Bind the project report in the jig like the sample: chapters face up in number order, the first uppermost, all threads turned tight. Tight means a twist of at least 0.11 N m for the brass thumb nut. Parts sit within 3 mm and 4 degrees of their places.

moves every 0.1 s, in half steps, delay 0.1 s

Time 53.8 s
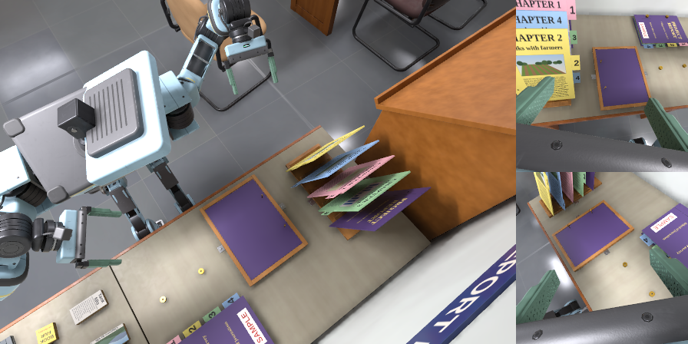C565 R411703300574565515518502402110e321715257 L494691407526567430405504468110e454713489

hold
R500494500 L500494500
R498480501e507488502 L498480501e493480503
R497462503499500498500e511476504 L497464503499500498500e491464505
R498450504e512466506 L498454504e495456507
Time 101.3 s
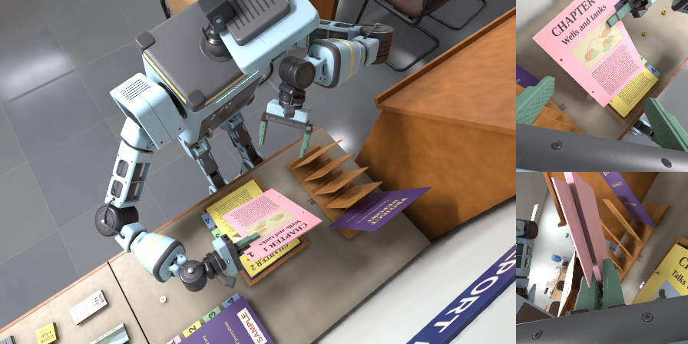C565 R496748312583512554525579444005e386744325 L512704363485580442407509536110e581681438

R469544497527504527500
R470546498527504527500
R470548498526506525500
R469550497526506525500
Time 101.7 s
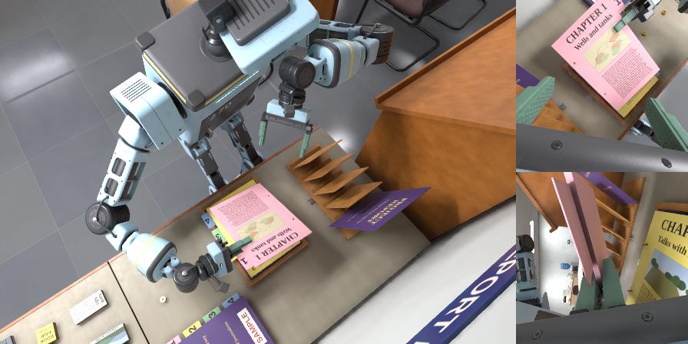C565 R489757312582518554505592461005e381740325 L512704363485580442407509536110e581681438

R469552497526504525500
R470552498525504524500
R477542498521504519500
R484528500514502514500
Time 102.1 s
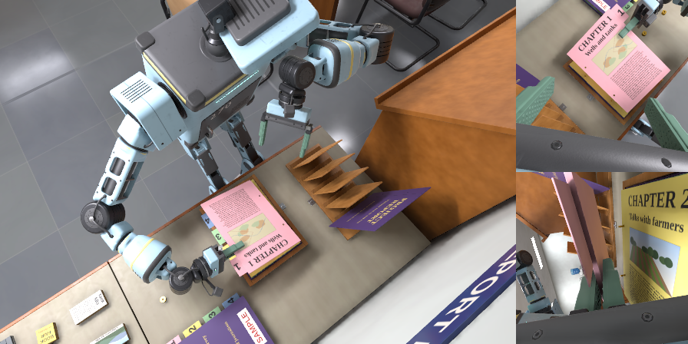C565 R482769311580524555486597479005e378739326 L512704363485580442407509536110e581681438

R492512499
hold
R500500500503500500500
hold
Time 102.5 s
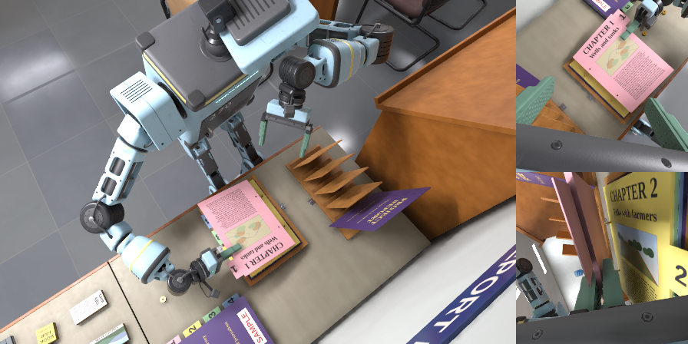C565 R480773311579526556479596484005e378739326 L512704363485580442407509536110e581681438

hold
R507500505
R515502509
R520504512
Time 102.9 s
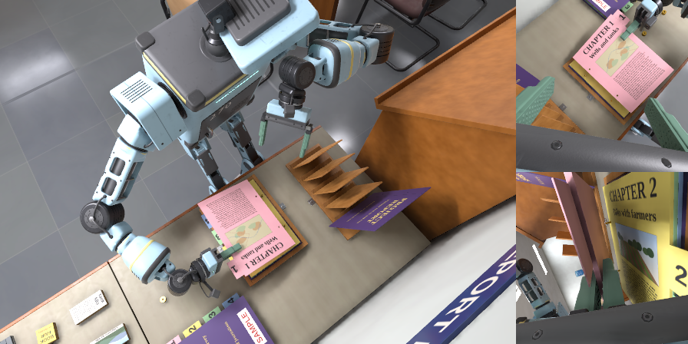C565 R481773311579526556479596485005e378739326 L512704363485580442407509536110e581681438

R523506512502502499500
R519508510
R511508507
R505508503
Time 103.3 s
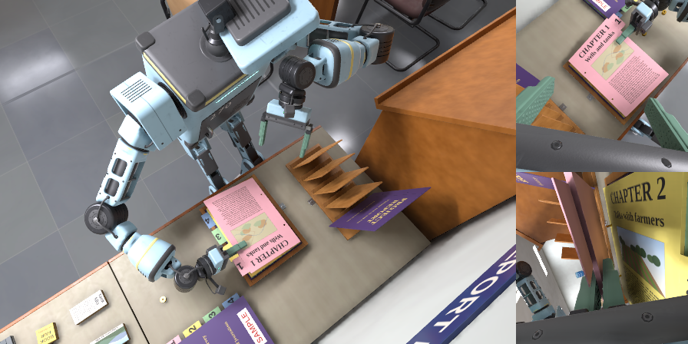C565 R485774314579526555479597485005e380741326 L512704363485580442407509536110e581681438

R501510502
R500510500
R499510498
R498508501
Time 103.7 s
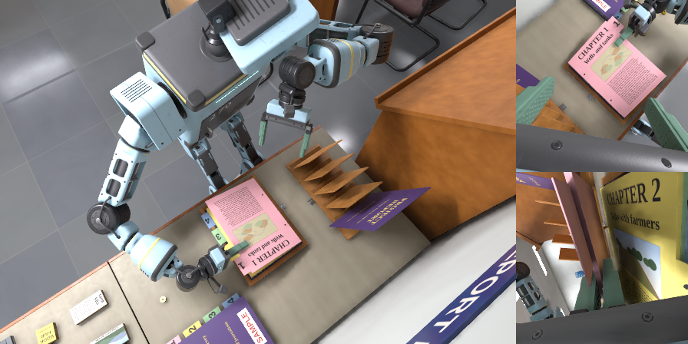C565 R486777314579526556479597485005e381743327 L512704363485580442407509536110e581681438

R498508504
R500510503
R502512499
R503508497
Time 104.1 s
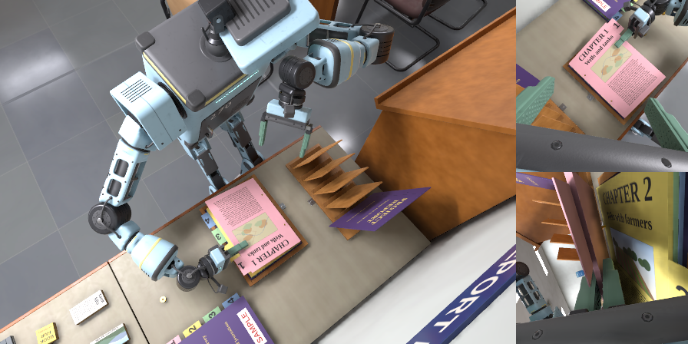C565 R485779315579526556479597485005e382744327 L512704363485580442407509536110e581681438

hold
hold
hold
R500500500497502500523
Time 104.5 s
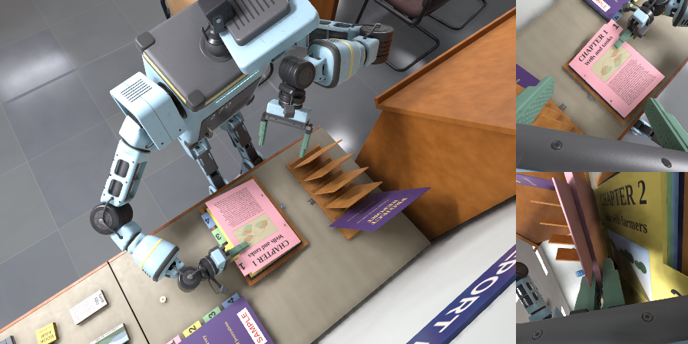C565 R486780314579526556479597486005e382744327 L512704363485580442407509536110e581681438

hold
R500500500500500500500
R500500500
R500500500497500505513
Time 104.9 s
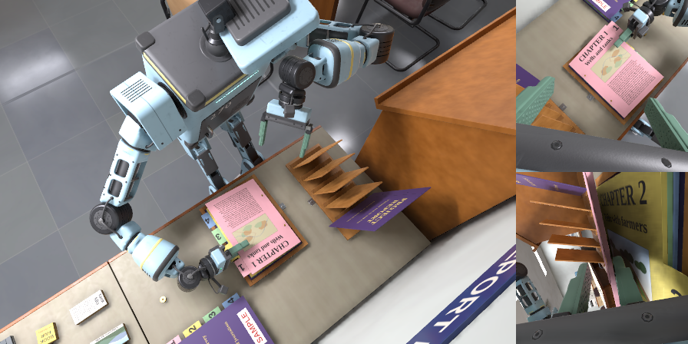C565 R486780314579526556479597485028e382744327 L512704363485580442407509536110e581681438

R499502498492502512500
R496502495485502520521
R493502495480500526500
R492500493480500529521
